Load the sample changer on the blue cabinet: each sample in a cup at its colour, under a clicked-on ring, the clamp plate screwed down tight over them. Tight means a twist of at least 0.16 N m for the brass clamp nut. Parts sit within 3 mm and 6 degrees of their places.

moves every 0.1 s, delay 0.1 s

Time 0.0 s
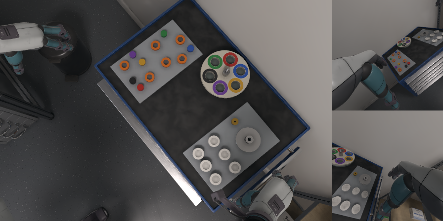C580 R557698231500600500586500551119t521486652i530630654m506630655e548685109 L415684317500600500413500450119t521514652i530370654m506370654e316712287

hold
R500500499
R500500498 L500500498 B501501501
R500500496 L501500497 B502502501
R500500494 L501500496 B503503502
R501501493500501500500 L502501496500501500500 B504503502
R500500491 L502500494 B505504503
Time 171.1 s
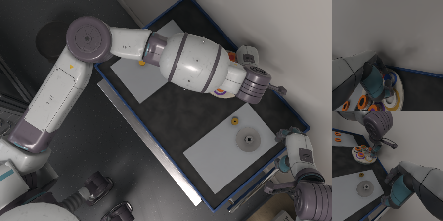C580 R583721257500600501526499596046t521525653i534592655m509591655e563691120 L561747329498600499490499401011t525465633i527423636m509444579e447684328

L499487500t500508501i499490499m500501506
L496479501t499510501i498488499m500502509
L490473504500501500500t499506500i498491500m500502509e488485502
L476474509500502500500t499502499m500500507e474484510
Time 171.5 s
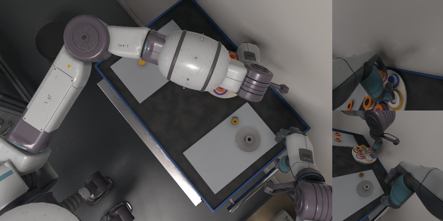C580 R583721257500600501526499596046t521525653i534592655m509591655e563691120 L561742329498600499490499401023t525473634i526414635m509446584e446682328

L462480513500503500500t500499499m500499505e460489519
L453489517500503499500e452495524
L449498519500503500500t500499500e448499524
L449505519499503500500m500500501e447503523
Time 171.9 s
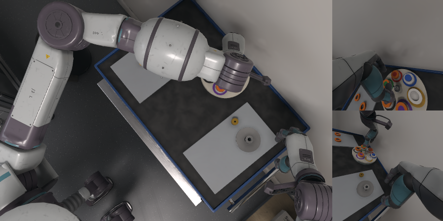C580 R583721257500600501526499596046t521525653i534592655m509591655e563692120 L544733334499600500486500401027t525475633i525409635m509446592e432677335

L450508517499504500500e446506521
L450510517499504500500e445509519
L449511517500504501500e445510516
L450510518500504501500e447511513
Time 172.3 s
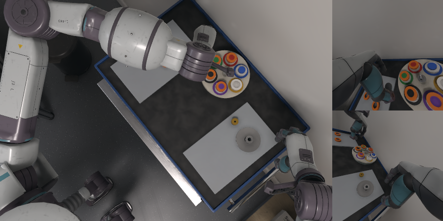C580 R583721257500600501526499596046t521525653i534592655m509591655e563692120 L526736341500600500481500402027t524475633i525409635m509446593e409679344

L450511517499504500500e447512510
L451513518499503500500e444513508
L451515517500503500500
L455516515500503500500
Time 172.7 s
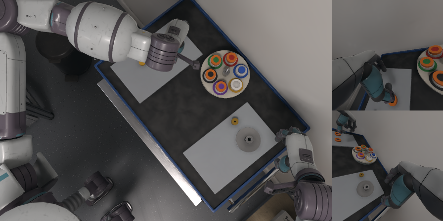C580 R583721257500600501526499596046t521525653i534592655m509591655e563692120 L503742349500600500475500403027t524475633i525409635m509446593e386684348

L460516514
L468516511499502501500
L477516508
L487513505e485505499
